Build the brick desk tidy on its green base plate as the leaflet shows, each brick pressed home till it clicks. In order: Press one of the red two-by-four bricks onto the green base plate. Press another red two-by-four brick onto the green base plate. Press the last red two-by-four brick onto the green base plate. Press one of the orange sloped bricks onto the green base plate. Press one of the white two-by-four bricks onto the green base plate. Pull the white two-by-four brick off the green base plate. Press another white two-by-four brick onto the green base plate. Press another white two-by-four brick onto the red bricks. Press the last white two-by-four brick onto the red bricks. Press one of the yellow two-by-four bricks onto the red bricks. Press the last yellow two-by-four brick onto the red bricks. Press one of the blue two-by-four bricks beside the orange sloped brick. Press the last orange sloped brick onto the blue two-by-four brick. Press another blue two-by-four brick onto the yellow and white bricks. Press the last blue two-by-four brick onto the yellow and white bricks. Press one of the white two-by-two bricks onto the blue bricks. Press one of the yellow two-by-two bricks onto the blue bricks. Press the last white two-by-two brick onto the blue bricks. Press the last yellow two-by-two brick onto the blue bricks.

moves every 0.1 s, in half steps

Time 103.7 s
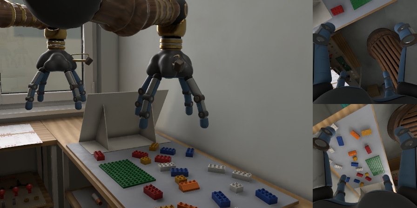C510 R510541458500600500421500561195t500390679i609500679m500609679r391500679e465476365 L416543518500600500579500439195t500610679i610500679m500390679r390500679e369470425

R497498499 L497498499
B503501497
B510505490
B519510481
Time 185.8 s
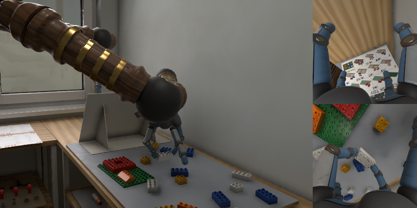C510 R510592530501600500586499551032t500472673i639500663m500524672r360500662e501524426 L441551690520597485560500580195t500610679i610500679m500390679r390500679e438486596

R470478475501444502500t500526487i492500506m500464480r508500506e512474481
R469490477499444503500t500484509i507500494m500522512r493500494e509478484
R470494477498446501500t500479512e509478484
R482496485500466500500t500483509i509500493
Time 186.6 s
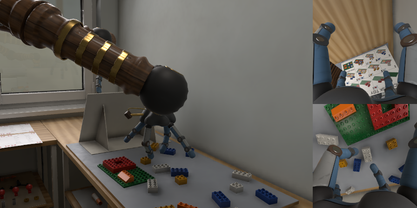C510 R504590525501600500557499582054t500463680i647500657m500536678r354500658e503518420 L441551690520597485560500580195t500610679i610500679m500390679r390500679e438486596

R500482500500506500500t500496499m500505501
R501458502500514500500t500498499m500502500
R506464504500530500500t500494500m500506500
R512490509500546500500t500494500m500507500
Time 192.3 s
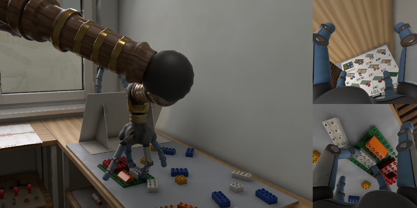C510 R487604511500600500446500584056t500462678i623500675m501539678r385500677e505510411 L441551690520597486560499580195t500610679i610500679m500390679r390500679e438486596

R497528499m500465482
Rt500526488m500463481
hold
R499522498t500527487m500462480
Rt500520491i505500497m500471487
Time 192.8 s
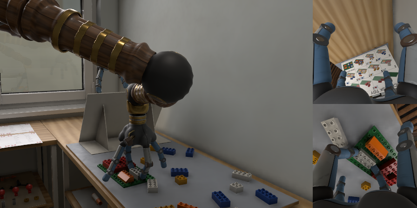C510 R487604511501600500446500584056t500462678i623500675m501538677r385500677e505511412 L441551690520597485560499580195t500610679i610500679m500390679r390500679e438486597

R499514498t500507498i502500499m500489497
R499506498t500499500i500500501m500500501
R499502498t500499500i499500501m500501500
R497496499t500499500m500501500
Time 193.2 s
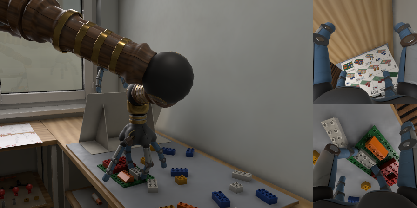C510 R487604511500600500446500584060t500460678i623500675m501540678r385500677e505511412 L441551690520597485560500580195t500610679i610500679m500390679r390500679e438486597

R497484499t500498500m500501500
R497476499t500498500i504500498m500501500r494500498
R497472497
R494472496t500501501i521500484m499500501r471500481e507482502
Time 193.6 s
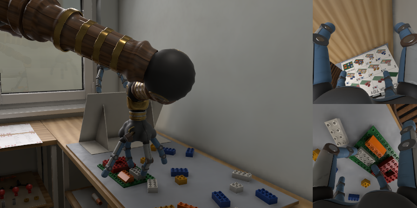C510 R486600511500600500446500584064t500458678i626500673m501541678r380500675e506509411 L441551690520597485560499580195t500610679i610500679m500390679r390500679e438486596

R492478494t500507501m499494501
R489486493t500511501m499490501
R488492491t500512500m500488500
R487494492t500513500m500488500
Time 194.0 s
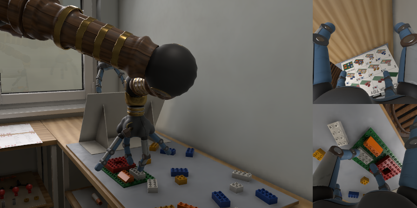C510 R485597510500600500446500584045t500468679i642500661m500533679r355500658e506506410 L441551690520597485560500580195t500610679i610500679m500390679r390500679e438486596

R487496492t500513500m500487500
R487500492t500511500m500487500
R487502492i503500497m500494499r499500500
R487500492t500501499m500497499
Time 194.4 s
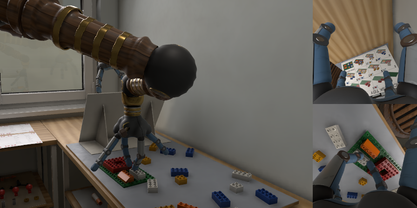C510 R482597508500600500446500584018t500482679i643500660m500520679r354500657e506507409 L441551690520597485560500580195t500610679i610500679m500390679r390500679e438486596

R487500492t500505497i502500498m500493496r502500502
R487502492t500501500i504500497m500498500r501500501
R488504491t500503499m500497498
R488504491t500507496i500499500m500490494r504500503
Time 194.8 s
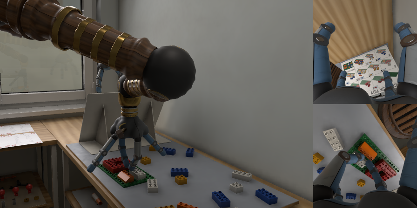C510 R479597507500600500446500584012t500485678i644500659m500516677r354500658e505508408 L441551690520597485560500580195t500610679i610500679m500390679r390500679e438486596

R491504493t500514492i493500506m500481488r508500507
R492502496t500511494m500484491r508500506
R495502498i492500507m500491495r508500506
R497504499t500501500i491500507m500499500r508500506
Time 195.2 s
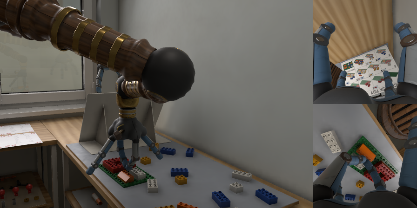C510 R478598506500600500446500584000t500492674i638500665m500507672r364500665e505508407 L441551690520597485560500580195t500610679i610500679m500390679r390500679e438486596

R499504498t500491505i505500496m500510507r490500492
R497506499t500491504m500510506
R497512499i508500493r491500492
R497518499i505500495r497500497
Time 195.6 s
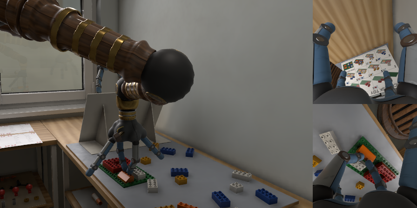C510 R478600506500600500446500584013t500483679i641500662m500516678r355500659e504509407 L441551690520597485560500580195t500610679i610500679m500390679r390500679e438486596

R499522498i505500496m500501501
R499530498t500499501i503500497
R501530497t500501500i506500495m500499500
R501530497t500505498i502500498m500493497r505500504
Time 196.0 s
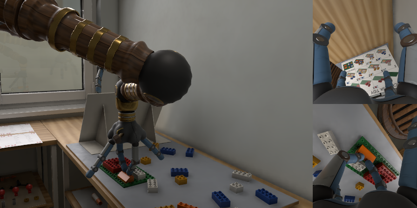C510 R478601506501600501446500584010t500484677i640500663m500514676r355500658e504510407 L441551690520597486560499580195t500610679i610500679m500390679r390500679e438486597

Rt500510495i499500501m500486493r508500506
Rt500514492i493500505m500481488r508500506
R501528496t500514492i492500506m500478487r508500506
R501522496t500515492i492500506m500477486r508500506
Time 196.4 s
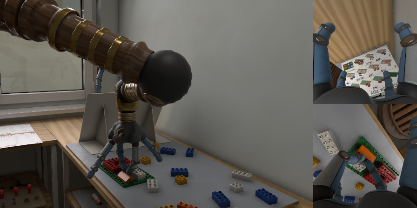C510 R478601506501600500446500584008t500486676i636500666m500514676r363500665e504510407 L441551690520597485560499580195t500610679i610500679m500390679r390500679e438486597

R501514496t500516490i492500505m500475484r508500505
R501504496i492500505r508500505
R501492496500502500500t500516491i493500504m500476485r508500505
R505470496t500515491i492500504m500477485r508500505
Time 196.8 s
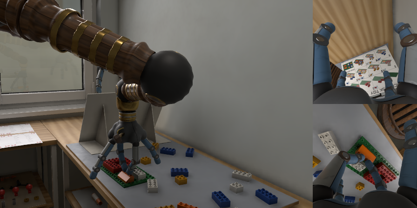C510 R478600506500600500446500584007t500486677i627500672m500513676r373500671e504510407 L441551690520597485560500580195t500610679i610500679m500390679r390500679e438486597

R516448498500506500500t500514492i493500504m500480487r509500504
R556450503500520500500t500511494i494500503m499482489r508500504e509468495
R596464508500532500500t500509494i495500502m499484490e507474489
R620482508500538500500t500503496i504500498m498492494r495500498e502488495
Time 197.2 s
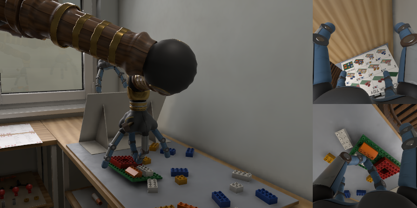C510 R491591507500600500458500591000t500491674i619500676m501506673r383500676e506504405 L441551690520597486560499580195t500610679i610500679m500390679r390500679e438486596

R628498508500540500500t500487502i517500490m499513503r481500489e501498504
R629502510500542500500t500481504i524500484m499523506r481500489e504500511
R628502508502542499500t500483505i520500486m500522507r484500489e505502520
R628500508501542497500i513500490m500513504r487500490e507502527
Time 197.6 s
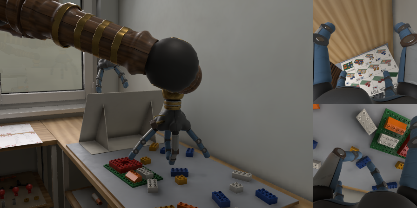C510 R519591509499600500489500599031t500473678i640500662m500525677r364500665e506504406 L441551690520597486560499580195t500610679i610500679m500390679r390500679e438486596

R627500510501542497500r490500492e510502539
R629502510501540496500t500499500r494500495e511504549
R629502510501540496500e514498557
R629504510501542497500e515494565
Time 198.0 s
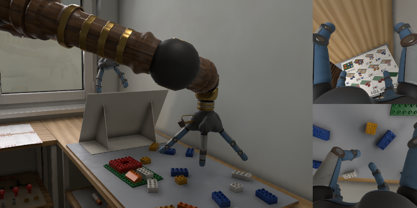C510 R548591511499600500521500598039t500470679i646500657m500529679r354500658e509503415 L441551690520597486560499580195t500610679i610500679m500390679r390500679e438486596

R626504508501542496500
R615508508499538496500
R605514509499534496500
R586524508501528496500
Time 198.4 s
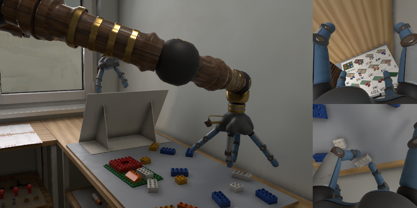C510 R575594513498600500548501588039t500470679i646500657m500529679r354500658e511503433 L441551690520597486560499580195t500610679i610500679m500390679r390500679e438486596

R561534504501520496500
R534528501501512496500
R511512500
hold
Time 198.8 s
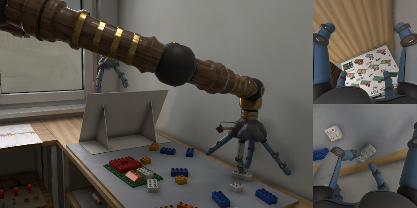C510 R584599513499600501557500582039t500470679i646500657m500529679r354500658e510505442 L441551690520597486560499580195t500610679i610500679m500390679r390500679e438486596

hold
hold
hold
R498500501
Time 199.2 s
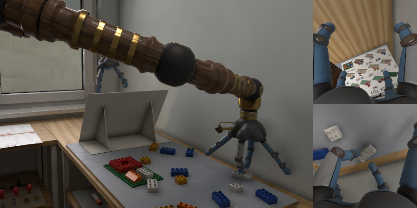C510 R584599513500600501557500582039t500470679i646500657m500529679r354500658e510505442 L441551690520597485560499580195t500610679i610500679m500390679r390500679e438486596

hold
R496498501
hold
hold
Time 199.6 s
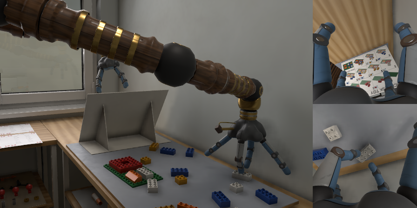C510 R584599514500600500557500582039t500470679i646500657m500529679r354500658e510505442 L441551690520597485560499580195t500610679i610500679m500390679r390500679e438486596

R497500499
R496516495
R495532491e497508522
R495530493499500498500e498508524
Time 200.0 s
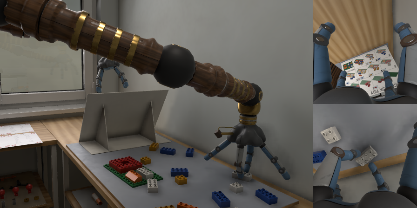C510 R584604513500600500557500582039t500470679i646500657m500529679r354500658e510506443 L441551690520597485560499580195t500610679i610500679m500390679r390500679e438486596

R497516497t500503500m500497500e496512525
Rt500505500m500495500e497508520
R496498499t500505500m500495500
R497494499t500505500m500495500
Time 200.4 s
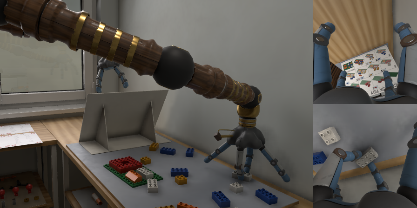C510 R583606513500600500557500582030t500475679i646500657m500525679r354500658e509507443 L441551690520597485560499580195t500610679i610500679m500390679r390500679e438486596

R497492499t500501499m500498499
R496472499t500510494i498500502m500484491r504500503
R488450502500502500500t500519489i494500505m500471482r507500506
R458438508500504500500t500525485i490500508m500464476r508500506
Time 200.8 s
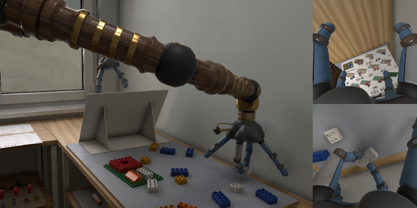C510 R582598513501600500558500581025t500477678i642500661m500522677r359500661e510505440 L441551690520597485560500580195t500610679i610500679m500390679r390500679e438486596

R427436515500508500500t500525484m500465476r508500506
R401446520499510503500i492500506r508500506e502490457
R384462526499510503500i492500506r508500505e499498466
R377476529501512502500i492500505r508500505e497506473
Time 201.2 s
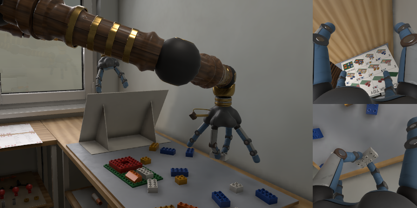C510 R559588519502600500564499577025t500478677i632500669m500522677r369500669e511502427 L441551690520597485560500580195t500610679i610500679m500390679r390500679e438486596

R375484530501512502500t500524485i492500505r508500505e494512483
R374490528499512504500i493500504r508500505e494518496
R374494528499512504500i492500504r509500505e493522505
R375496530499512503500r509500504e493524511
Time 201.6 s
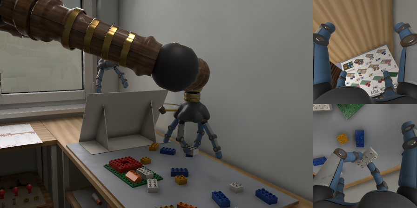C510 R532586525501600500571499570025t500478677i622500674m500522677r379500674e509505423 L441551690520597485560500580195t500610679i610500679m500390679r390500679e438486596

R373496530499512503500i495500503r507500503e493524517
R372500528501512502500i494500502r504500502e492528524
R373502530501512502500e491530529
R374504528499512503500e491530535
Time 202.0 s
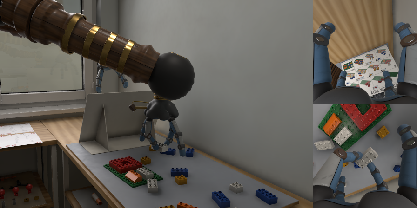C510 R504586532501600500578499563025t500478677i615500677m500522677r384500677e507511426 L441551690520597485560500580195t500610679i610500679m500390679r390500679e438486596

R376504527499512503500e490532544
R377508529501510502500e487536547
R382514527501510502500e484538550
R409524519501508502500e482534540
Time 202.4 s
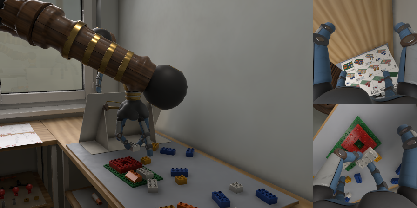C510 R478589538501600500583500556025t500478677i615500677m500522677r384500677e505518436 L441551690520597485560500580195t500610679i610500679m500390679r390500679e438486596

R441532513501506502500
R472524504
hold
hold
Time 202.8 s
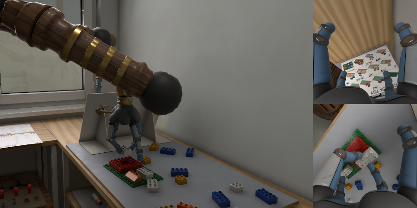C510 R473593539500600500584500554025t500478677i615500677m500522677r384500677e502523439 L441551690520597485560500580195t500610679i610500679m500390679r390500679e438486596

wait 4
R501498497
hold
hold
hold
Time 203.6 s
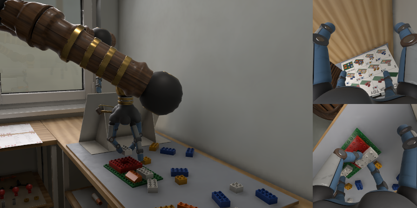C510 R473593539500600500584500555025t500478677i615500677m500522677r384500677e502523439 L441551690520597485560500580195t500610679i610500679m500390679r390500679e438486596

R508494499500498500500
R519490500500496500500
R523496500500494500500
R523506500500494500500
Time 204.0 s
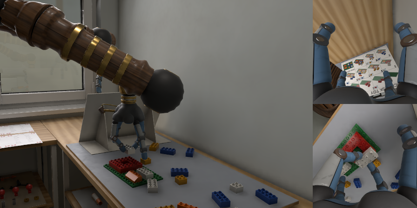C510 R477592539500600500582500557025t500478677i615500677m500522677r384500677e503521439 L441551690520597485560500580195t500610679i610500679m500390679r390500679e438486596

R515506499
hold
hold
hold
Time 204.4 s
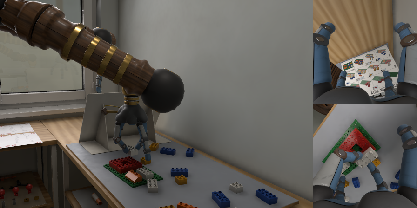C510 R479593540500600500581500558025t500478677i615500677m500522677r384500677e503521438 L441551690520597485560500580195t500610679i610500679m500390679r390500679e438486596

hold
R501512497
R504524499
R502526499
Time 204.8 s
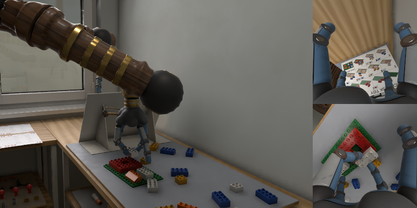C510 R480596539500600500581500558025t500478677i615500677m500522677r384500677e503522438 L441551690520597485560500580195t500610679i610500679m500390679r390500679e438486596

R497522499
R494514500e499502504
R493504498
R496498495
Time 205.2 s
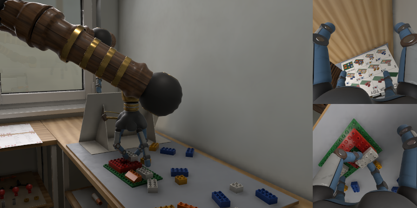C510 R479599540500600500581500558025t500478677i615500677m500522677r384500677e502523438 L441551690520597485560500580195t500610679i610500679m500390679r390500679e438486596

R500498494
R501502497
R501508502
R501516502
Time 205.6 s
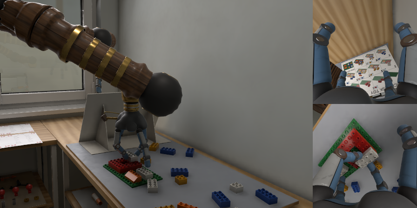C510 R479599539500600500581500558024t500478677i615500677m500522677r384500677e502523438 L441551690520597485560499580195t500610679i610500679m500390679r390500679e438486596

R500526500
hold
R499518498
hold
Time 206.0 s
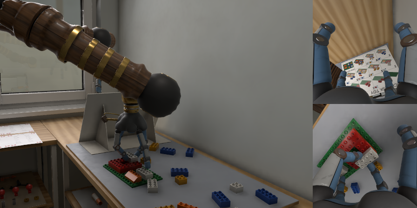C510 R479600539500600500581500558024t500478677i615500677m500522677r384500677e502524438 L441551690520597485560499580195t500610679i610500679m500390679r390500679e438486596

hold
R497512499t500519490m500473484
R498504501t500507497m500490496
R498502501t500499500m500499500
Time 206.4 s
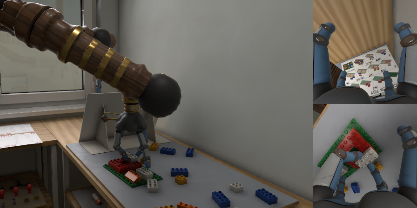C510 R479600540500600500581500558026t500477678i615500677m499522677r384500677e502524438 L441551690520597485560500580195t500610679i610500679m500390679r390500679e438486597

R497496499m500501500
R497476499t500499499m500502499
R501456491500502500500t500499499m500502499e509480497
R513448464500512500500t500495500i509500496m500505500r491500496e512476468
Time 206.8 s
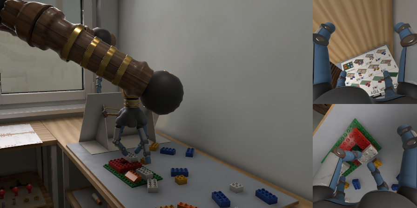C510 R480594538500600500583500556030t500474677i615500676m499524677r384500677e503522438 L441551690520597485560500580195t500610679i610500679m500390679r390500679e438486596

R527452433500522500500t500497501i519500490m500504501r483500491
R539474406500530500500t500498502i518500490m501503502r483500490
R548494390500536500500t500499501i516500490m501502501r484500489e481506386
R550506385500538500500i512500491r486500489e472506380
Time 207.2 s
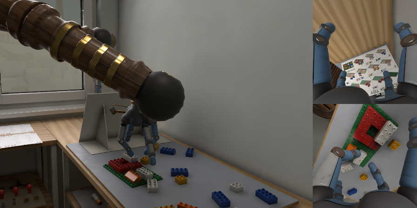C510 R489589517500600501594499535038t500471679i637500665m500529678r364500665e501521417 L441551690520597485560500580195t500610679i610500679m500390679r390500679e438486596

R548508385498538501500i510500492r489500491e466504385
R545518388498538501500i507500494e458506394
R542526398498534501500r496500497e455508408
R530538428498524501500e462514441
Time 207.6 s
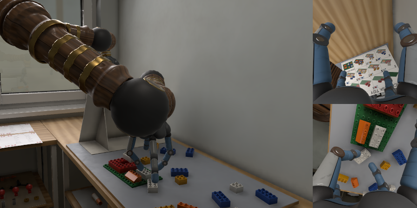C510 R499594494500600501600500509039t500471679i645500658m500529678r354500657e491523391 L441551690520597485560500580195t500610679i610500679m500390679r390500679e438486597

R516542460497514499500e477514472
R507528485
R501508496
hold
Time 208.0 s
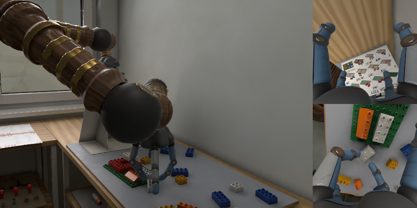C510 R500599491500600500600500505039t500471679i645500658m500529678r354500657e488525387 L441551690520597485560500580195t500610679i610500679m500390679r390500679e438486597

hold
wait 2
R498500501
hold
R496498501
